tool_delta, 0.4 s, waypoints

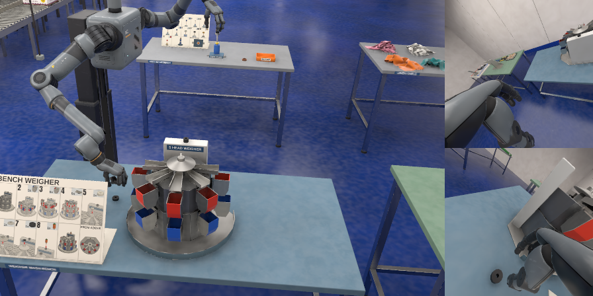R -408 1053 1441, 0 100 1, 100 0 -5, 26, tips 17 17 124, 26 75 125, 6 44 75, -13 40 66. L -23 552 2198, 1 100 1, -75 0 67, 69, tips 17 -4 124, 27 -89 125, 6 -89 125, -13 -40 67. Base. Camera 1865, 2 51 86, 100 -5 0

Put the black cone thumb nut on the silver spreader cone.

R505487561501500500499t500501500i500500500m500500500r500500500 L500500500500500500501t500500500i500500500m500500500r500500500 B500500500
